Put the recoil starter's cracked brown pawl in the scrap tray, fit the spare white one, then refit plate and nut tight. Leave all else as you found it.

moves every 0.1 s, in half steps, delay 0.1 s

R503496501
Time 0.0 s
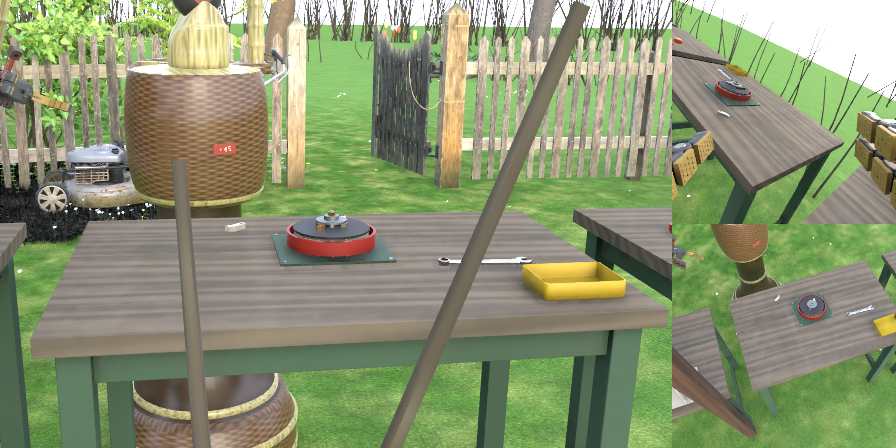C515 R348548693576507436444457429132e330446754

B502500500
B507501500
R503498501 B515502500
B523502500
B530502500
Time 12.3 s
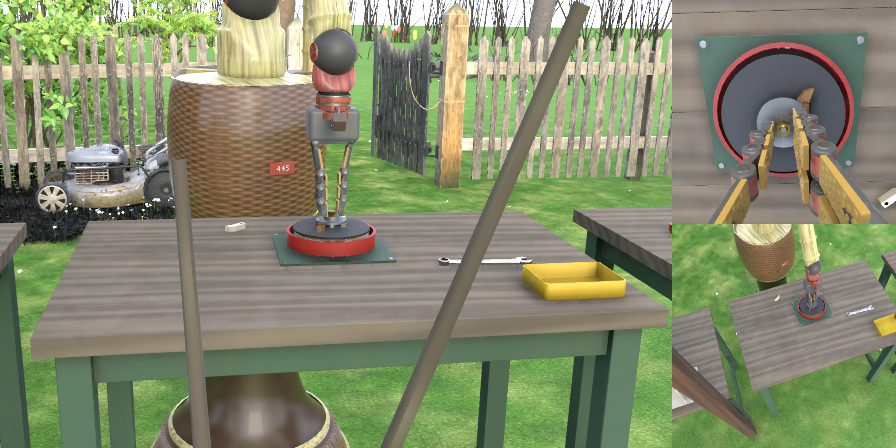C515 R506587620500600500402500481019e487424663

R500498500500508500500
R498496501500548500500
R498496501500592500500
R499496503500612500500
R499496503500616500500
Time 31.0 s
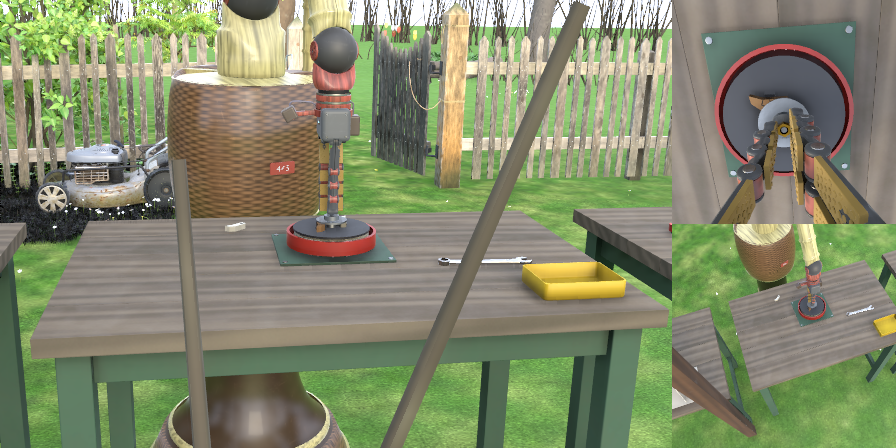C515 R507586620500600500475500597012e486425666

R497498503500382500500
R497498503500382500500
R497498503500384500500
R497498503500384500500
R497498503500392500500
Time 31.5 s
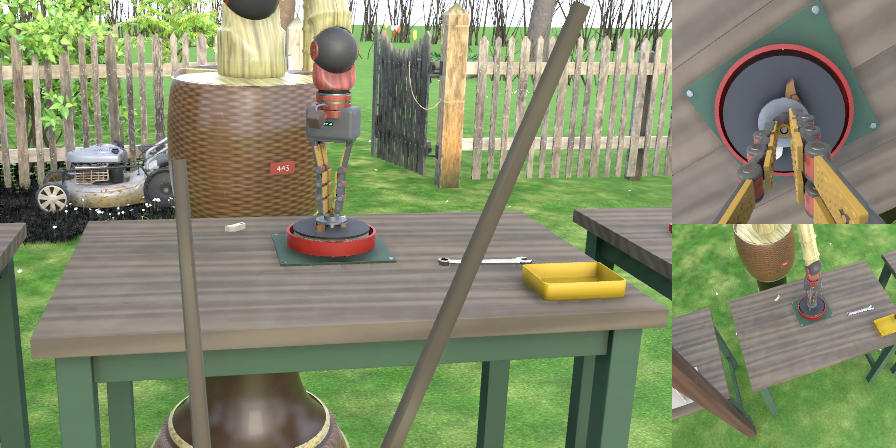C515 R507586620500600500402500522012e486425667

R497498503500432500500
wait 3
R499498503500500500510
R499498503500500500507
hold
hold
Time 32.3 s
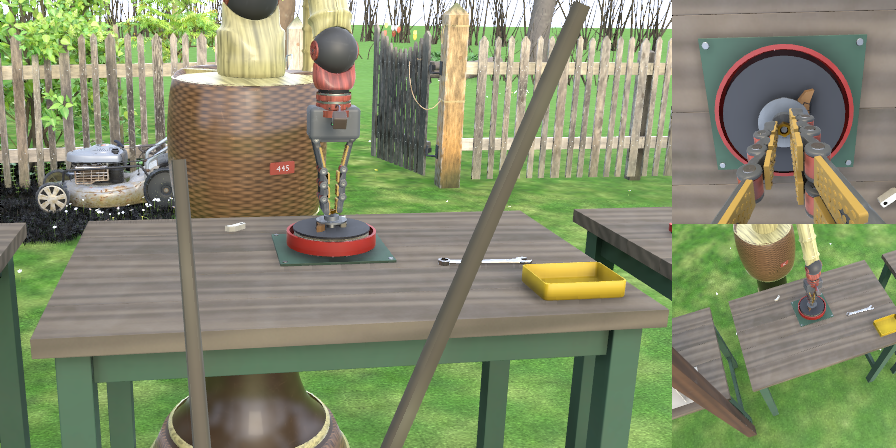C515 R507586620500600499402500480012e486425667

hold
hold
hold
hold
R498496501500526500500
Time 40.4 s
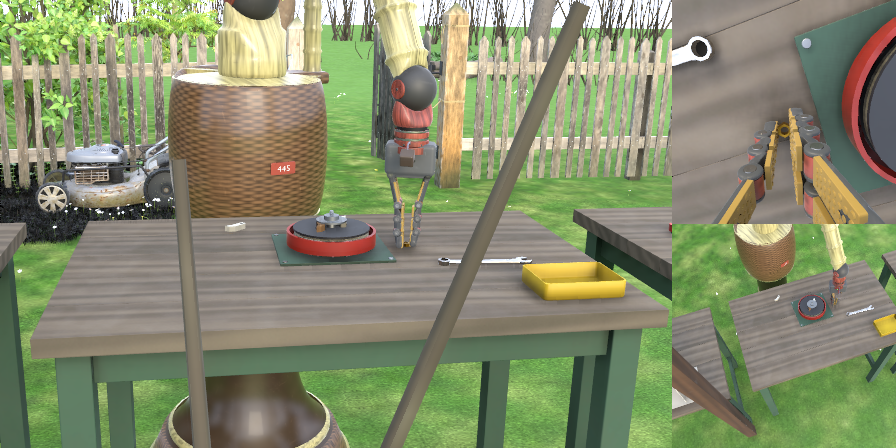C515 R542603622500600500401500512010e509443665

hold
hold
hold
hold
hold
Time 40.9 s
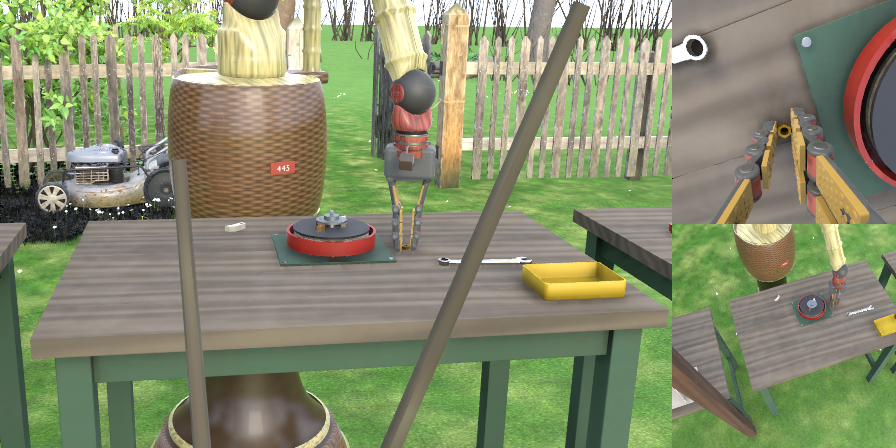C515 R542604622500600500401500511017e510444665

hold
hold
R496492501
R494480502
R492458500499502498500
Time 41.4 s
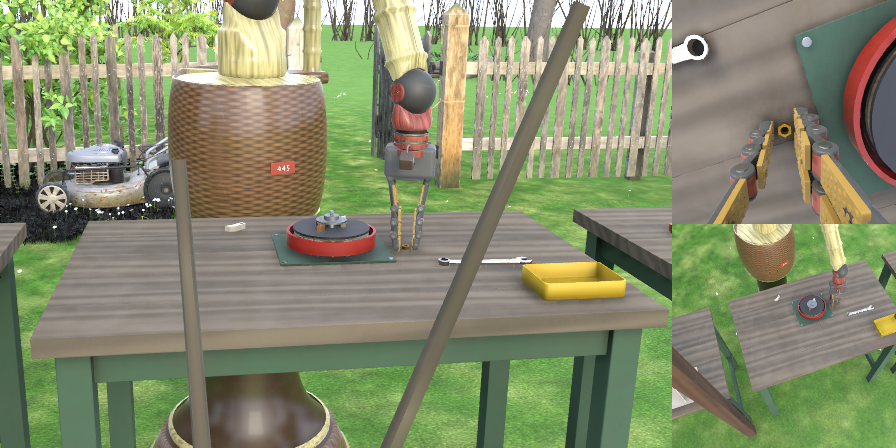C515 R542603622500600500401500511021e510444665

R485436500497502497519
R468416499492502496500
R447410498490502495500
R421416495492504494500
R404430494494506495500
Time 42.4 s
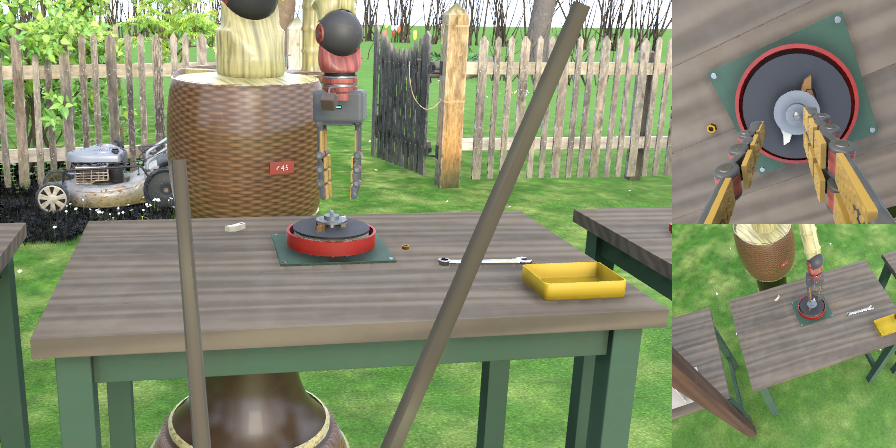C515 R509580620502600498402502518040e485420672

R488544502
R497526503
R499510504500500500477
hold
hold
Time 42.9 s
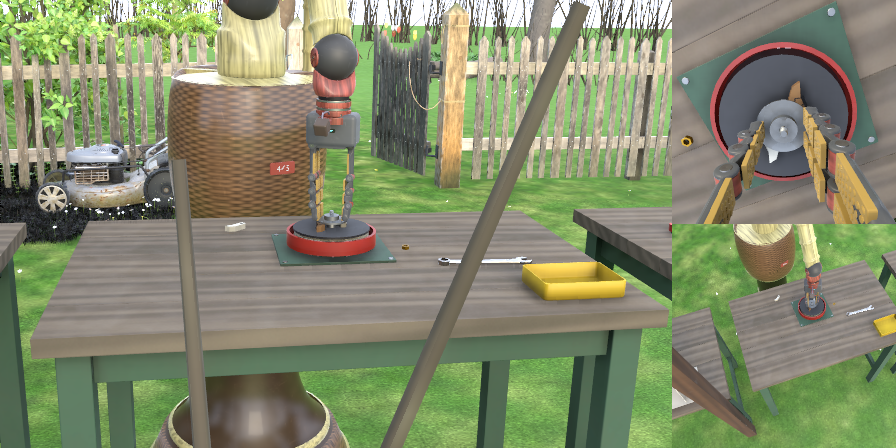C515 R507589620500600501402500519040e486427666

hold
hold
hold
hold
hold
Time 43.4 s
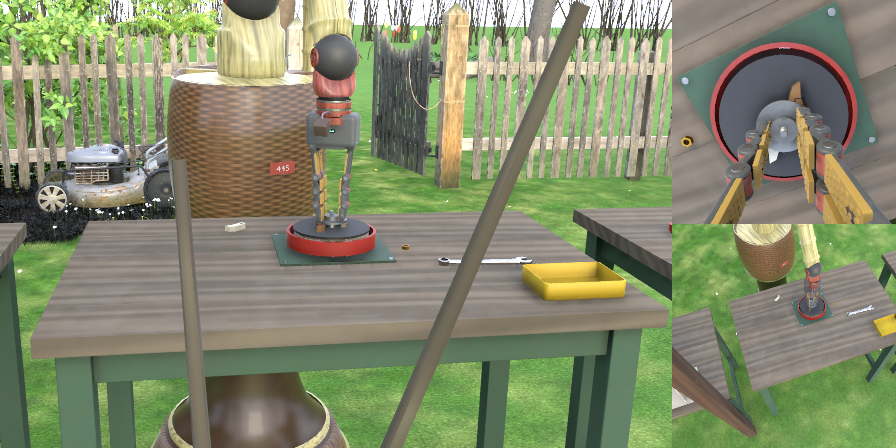C515 R507589620500600501402500519025e486428665

hold
hold
hold
hold
R498492501
R498484501
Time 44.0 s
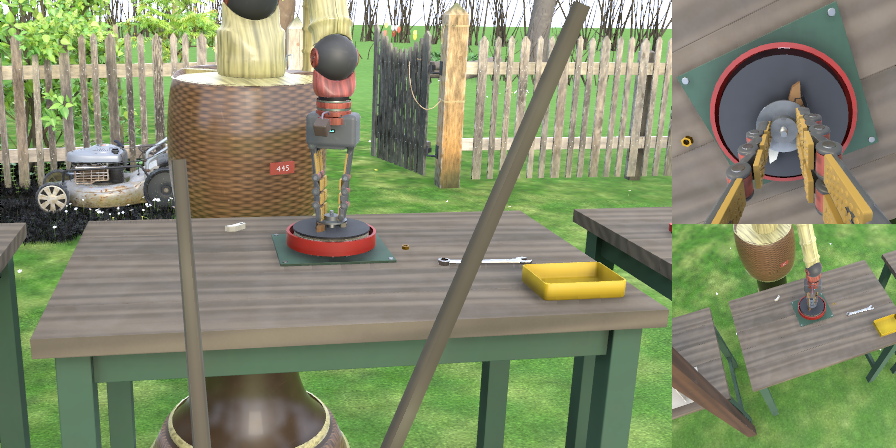C515 R507589620500600501402500519025e486428665

R497464499
R498450494497500499500
R497444471493498498500
R495450443486498496500
R494478412488496495500
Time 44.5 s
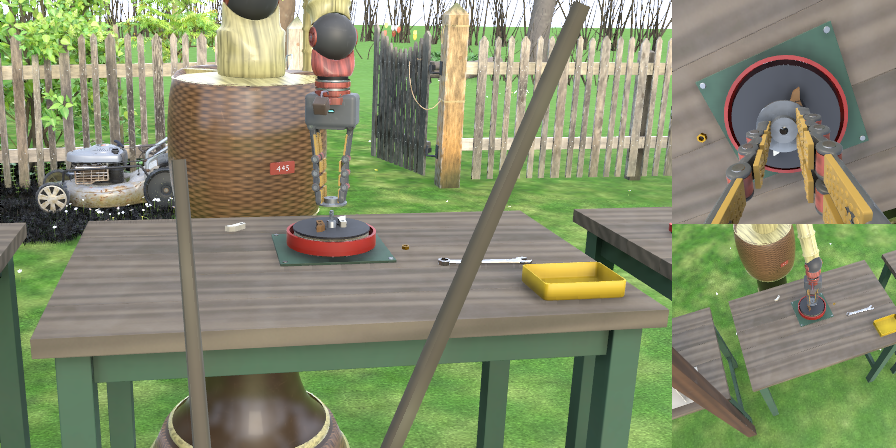C515 R506579616501600497402502518025e484422669

R493514391491496497500
R493552389500496500500
R493574402508496504500
R493586431510496505500
R496582459508498504500
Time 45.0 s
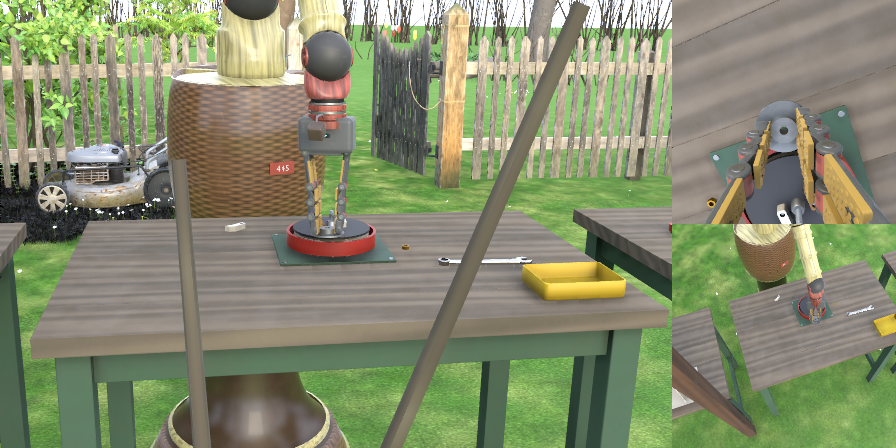C515 R505589588501600498401502514025e483435655

R497564484
R497542499
R499522504
R499508504500500500512
hold
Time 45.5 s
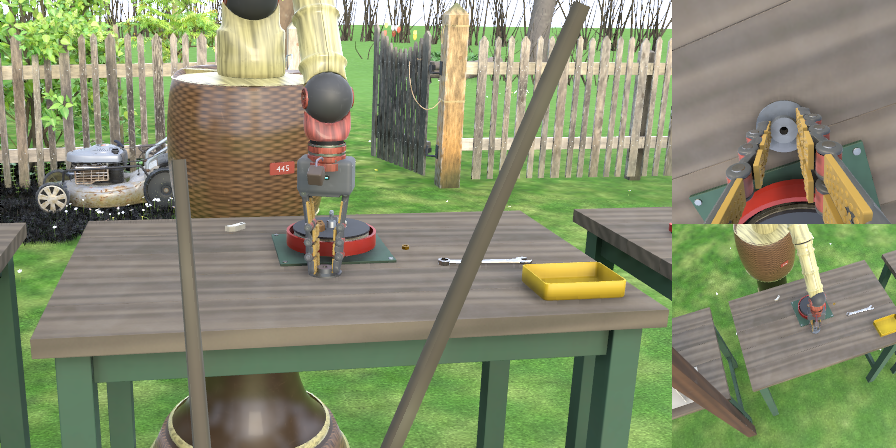C515 R505603584500600500401500514025e484450646

R501500502
hold
hold
hold
hold
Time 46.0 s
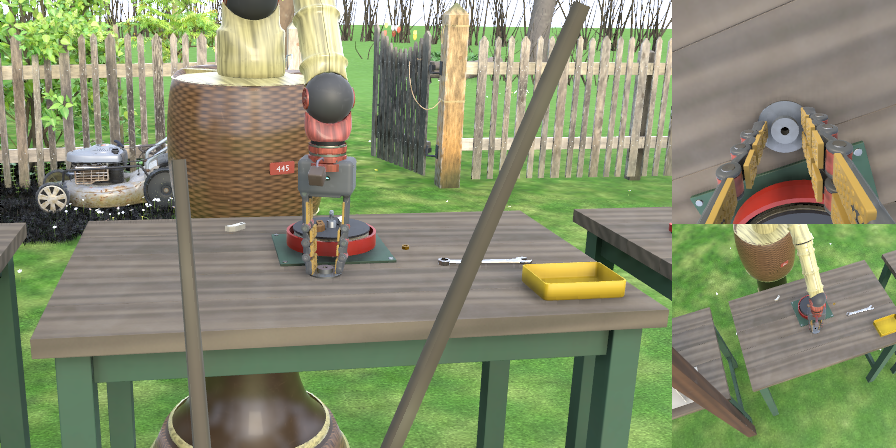C515 R505603584500600500401500514036e484451646

hold
R499492504
R498478507
R498450513497498499500
R497424524495496497487
R494406548491490499500
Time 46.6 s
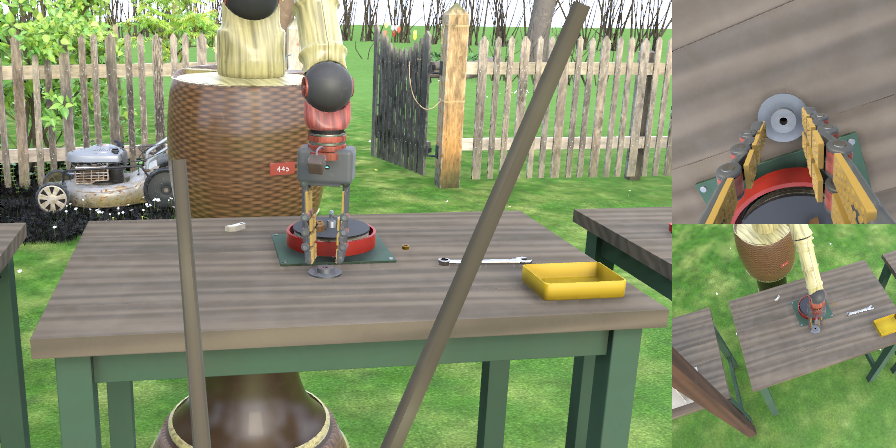C515 R505596586501600499401501513037e484446648

R492406576491486499500
R491426599497482499500
R491456605505480503500
R492498588509484503500
R494530563512488505500
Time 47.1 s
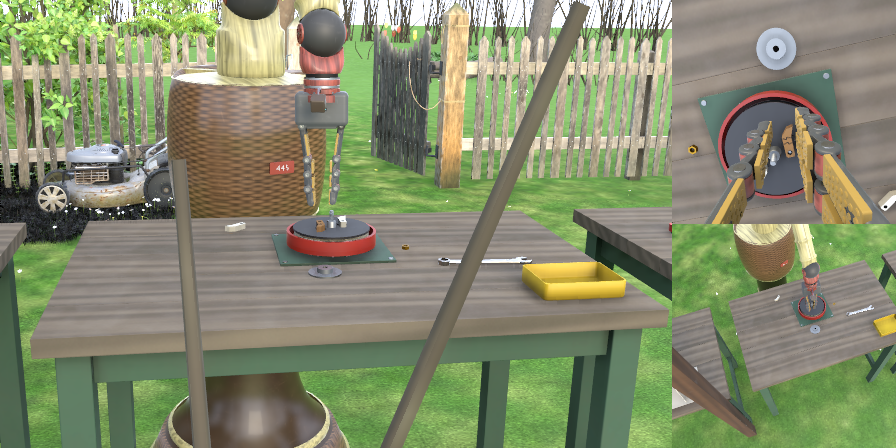C515 R502578608501600495400501498024e480423666

R496540533
R497530511
R497512505502498499500
hold
hold
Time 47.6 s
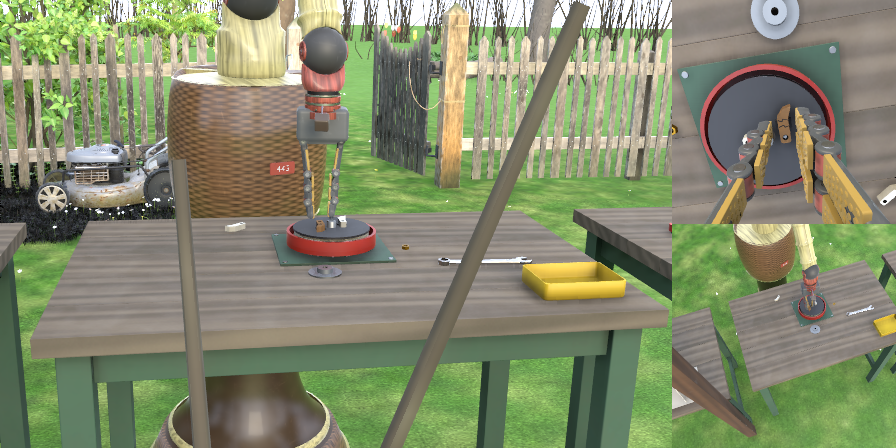C515 R502586614500600500400500494024e482426665

hold
R500506500500502500500
R500516500
R500524500
R500524500
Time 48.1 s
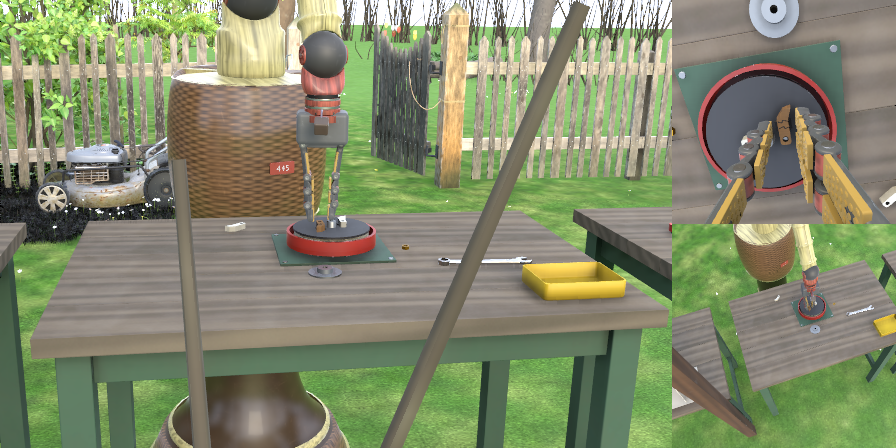C515 R502588614500600500400500495024e483428664

R499516503
R497508505
R499500503
hold
R500496500500502500483
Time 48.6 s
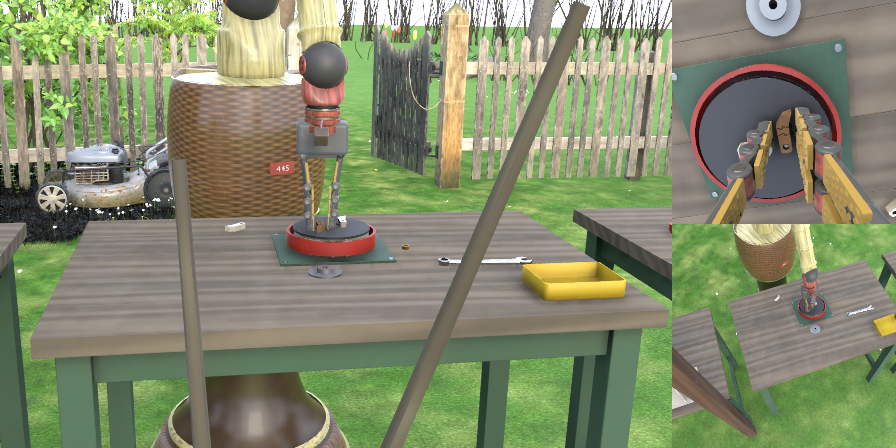C515 R502592614500600500400500495024e483431662

hold
hold
hold
hold
hold
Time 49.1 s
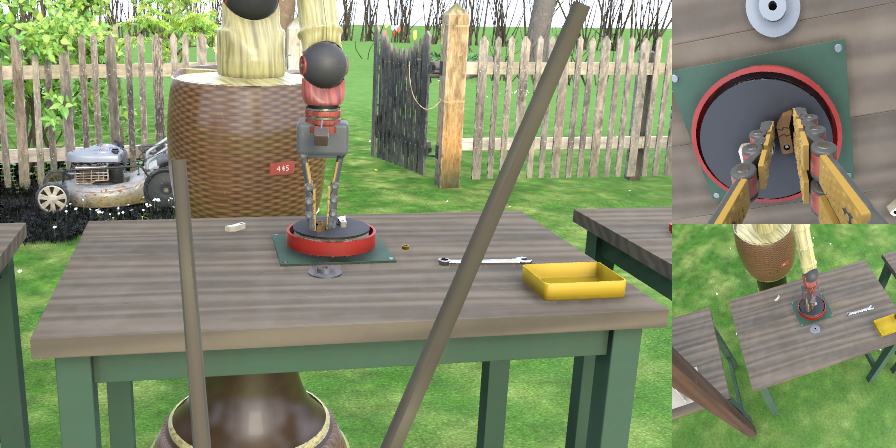C515 R502592614500600500400500496016e483431661

hold
hold
hold
hold
hold
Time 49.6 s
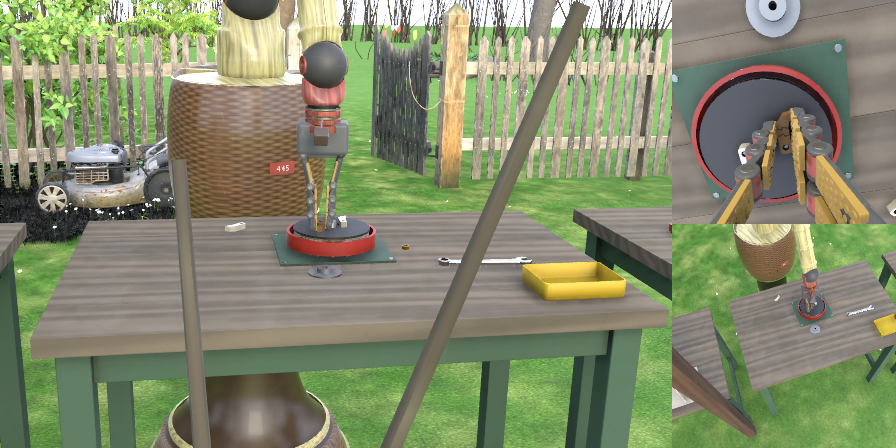C515 R502592614500600500400500496014e483431661

hold
hold
hold
R499496503
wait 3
R499492503
R499486503
R499470503
R501454502
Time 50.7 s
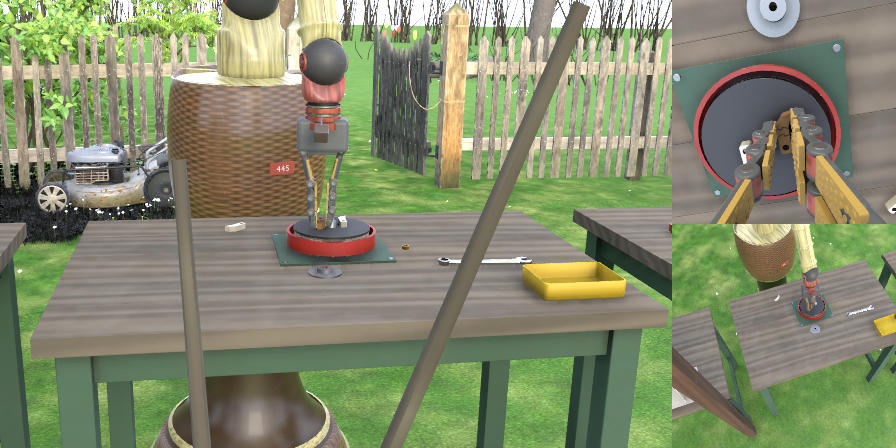C515 R502590615500600500400500496014e483430662

R513440496495498497500
R531438486490498495500
R561450475482498491500
R587464463477496486500
R605476455472496484500
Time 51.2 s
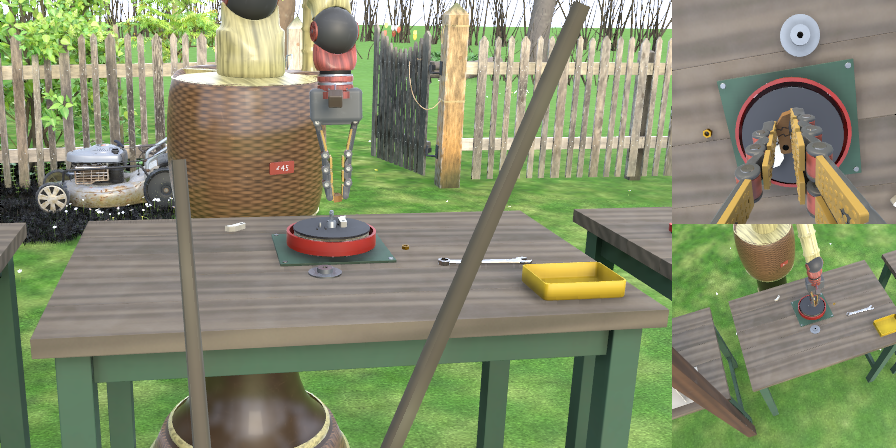C515 R512577611505599490400504494014e483421670

R614482448469496482500
R616490449474496485500
R617496451481494487500
R617506451489494491500
R616510449494494494500
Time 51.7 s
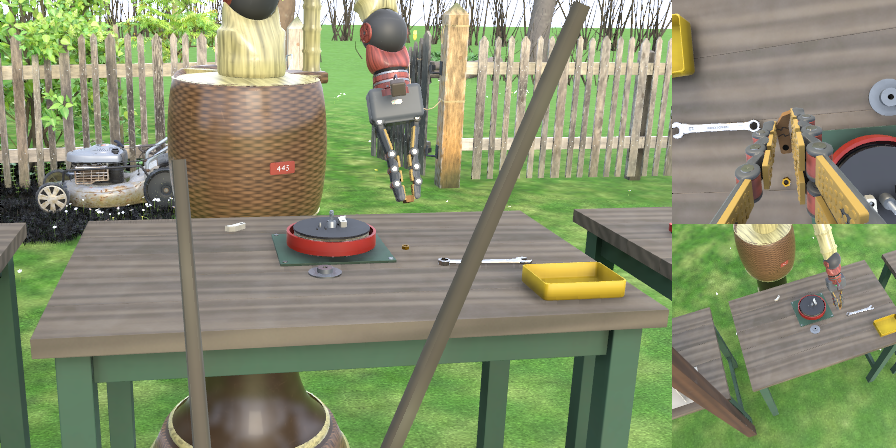C515 R543574597518594471402514487014e495425672

R616512449496494493500
R615514452
R611520453498496494500
R611524453498494494500
R611532453498494494500
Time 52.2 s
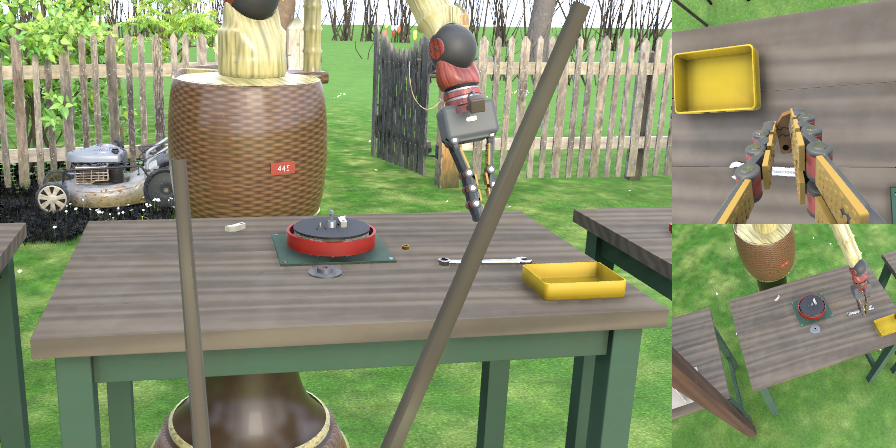C515 R575579584522593470403518483014e510440665

R607536454499494496500
R598538457
R585534463499496496500
R559522475
R531510486
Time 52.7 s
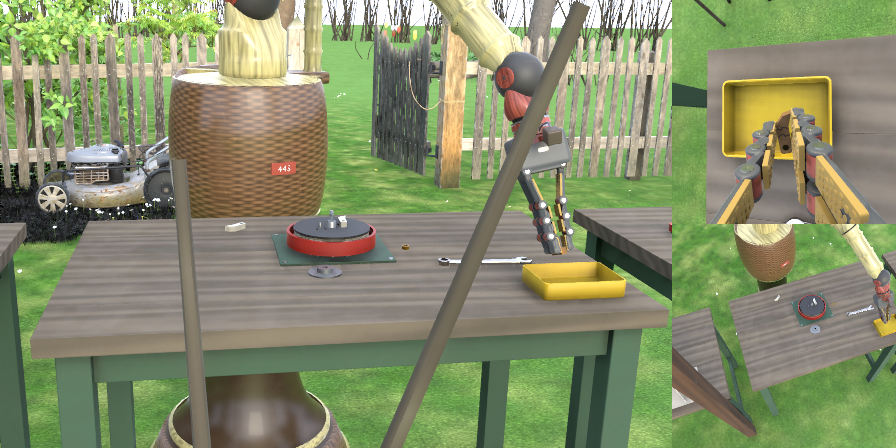C515 R603589572525593472404519478014e524465659

R511502495
hold
R496498501
hold
hold
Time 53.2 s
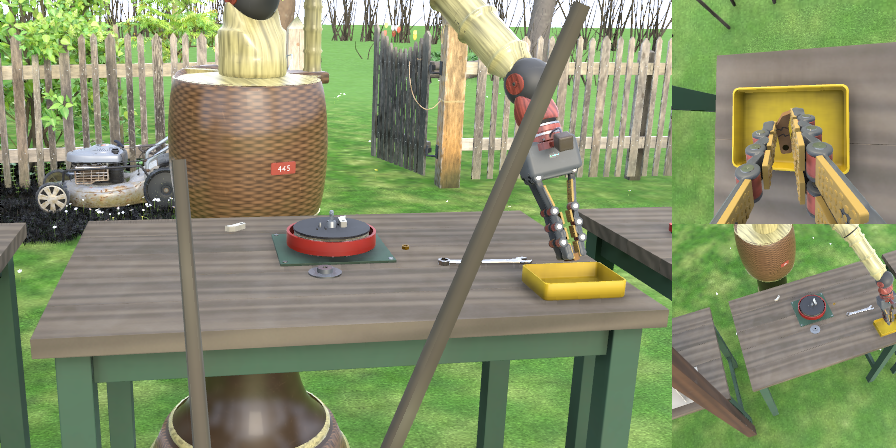C515 R605590571526592471404520478014e526471658

hold
hold
R494494500
hold
hold
hold
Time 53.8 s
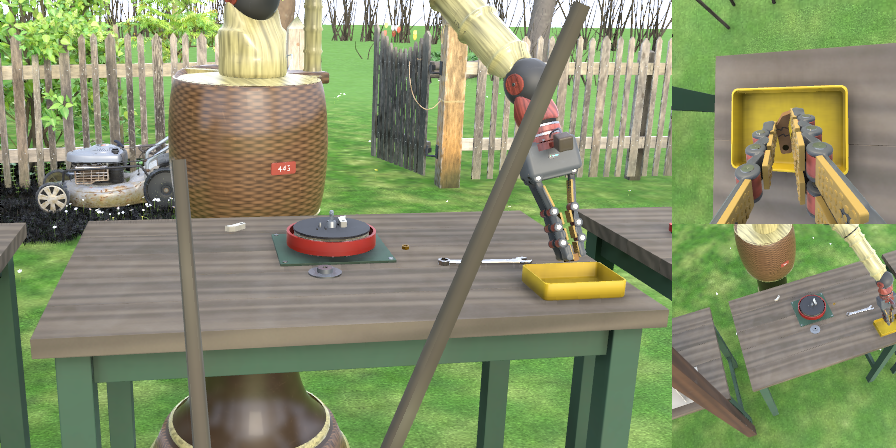C515 R605590571526592471404520478014e526471658

R499508503
R499520504
R500534506
R502536506
R500528506
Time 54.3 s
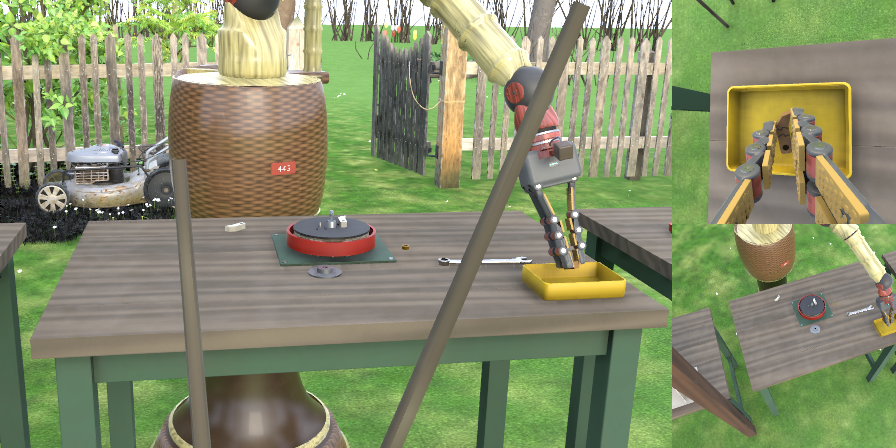C515 R606595571526592471404520478014e527474657

R499510503500500500511
R497500503
hold
hold
hold
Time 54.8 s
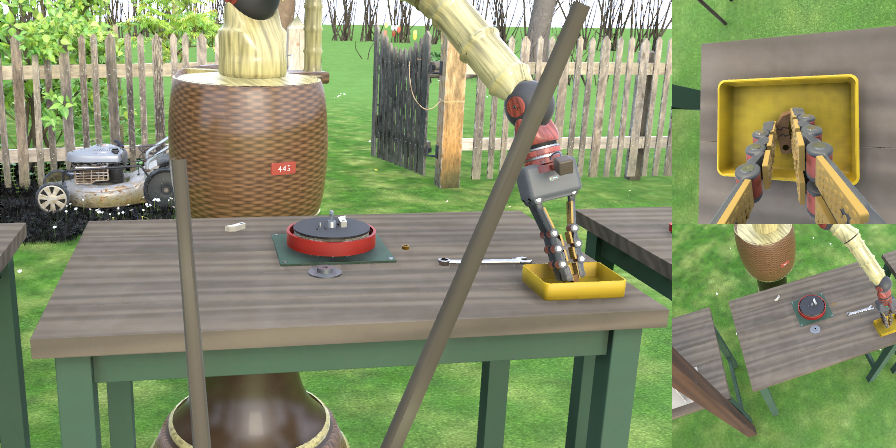C515 R606600572526592471404520478014e528478657

R496496501
hold
hold
hold
hold
hold
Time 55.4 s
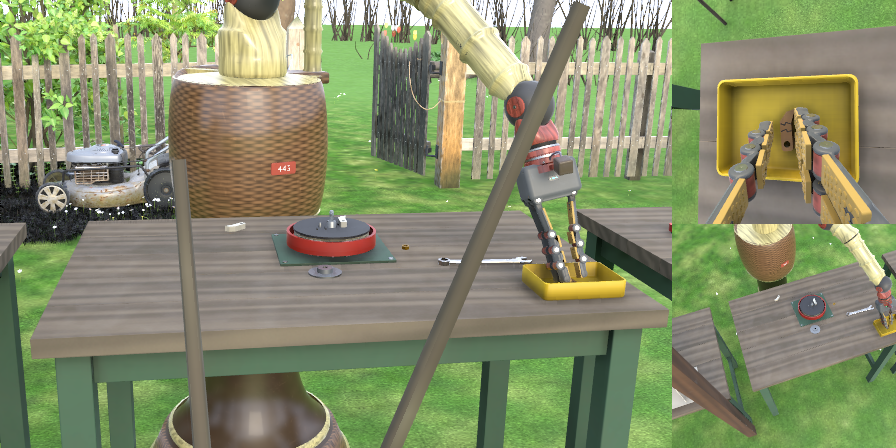C515 R606600572526592471404520478025e528478657

hold
R496486501
R496476501
R493456504
R484442509499502498503
R462436520499506498500
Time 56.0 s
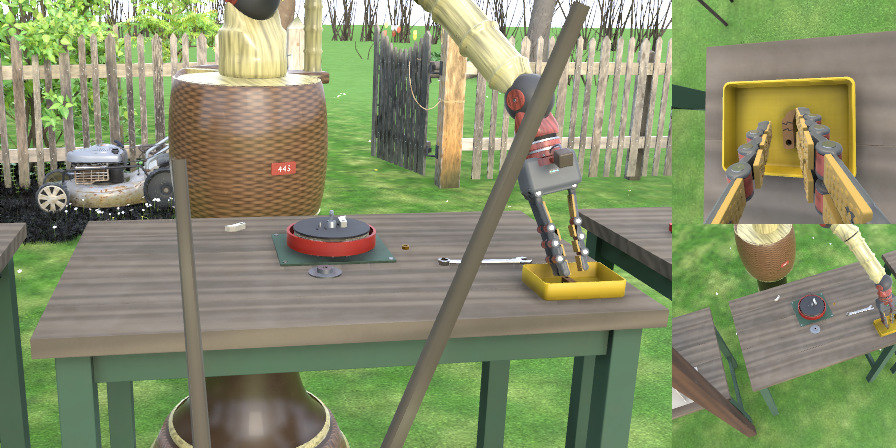C515 R606596572526592471404520478025e527474658

R437444532502510499500
R410460547506516498500
R389472555505520496500
R380478560505520496500
R381478562506520498500
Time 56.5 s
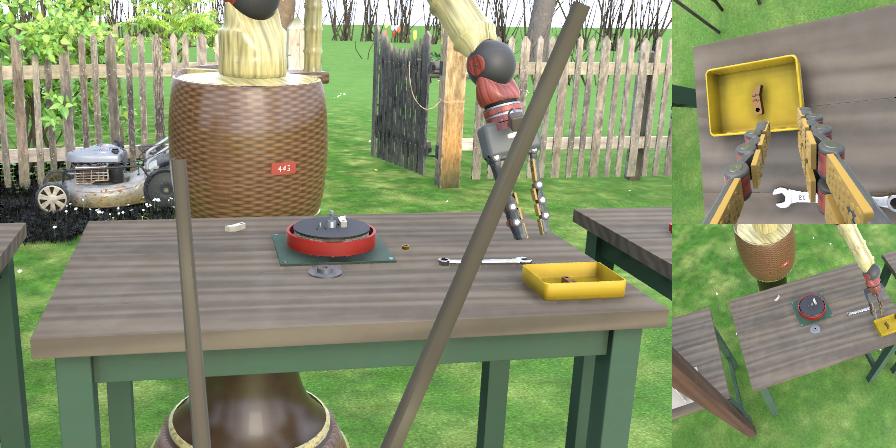C515 R587583582525592469403523490028e517450663

R381482562508522498500
R382486564508522498500
R379488563508522500500
R379490563509522501500
R379492561509522501500
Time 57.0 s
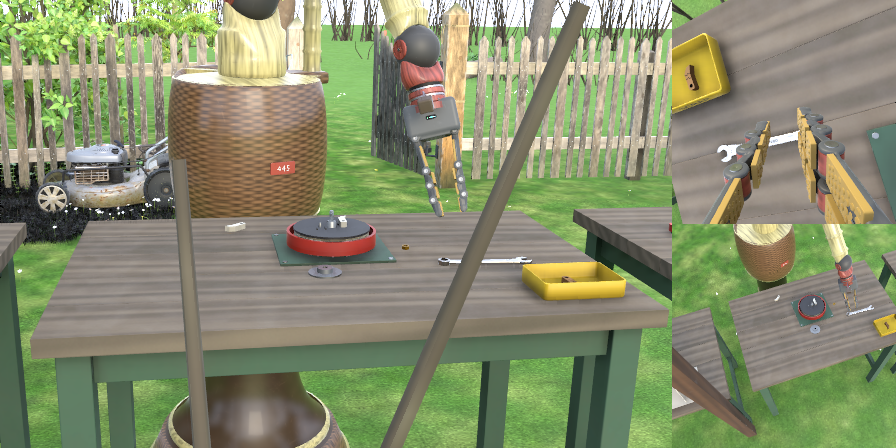C515 R555579598522593469404526510028e502431671

R379494563509522501500
R377494563509522501500
R379494561509522501500
R384496557507522502500
R389496555507522502500
